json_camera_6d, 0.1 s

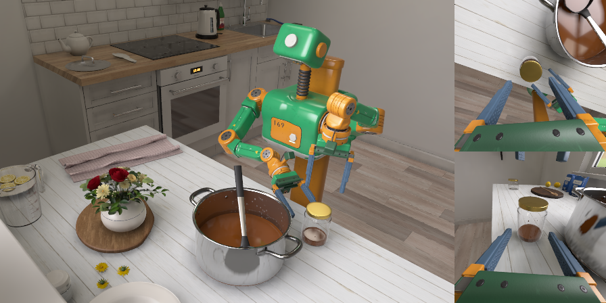R 230 176 1142, 37 69 -62, -91 16 -37, 80. L 263 89 1026, -5 88 48, -96 -18 23, 80. Camera 742, 3 -88 -47
{"right": {"position": [0.230, 0.176, 1.142], "rotation": [0.161, -0.703, -0.692, -0.914, 0.159, -0.374], "gripper": 0.080}, "left": {"position": [0.263, 0.089, 1.026], "rotation": [-0.289, 0.448, -0.846, -0.956, -0.181, 0.231], "gripper": 0.080}}

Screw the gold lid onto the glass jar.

{"right": {"position": [0.221, 0.153, 1.156], "rotation": [0.161, -0.702, -0.694, -0.913, 0.161, -0.375], "gripper": 0.080}, "left": {"position": [0.263, 0.089, 1.026], "rotation": [-0.289, 0.446, -0.847, -0.956, -0.178, 0.233], "gripper": 0.080}}
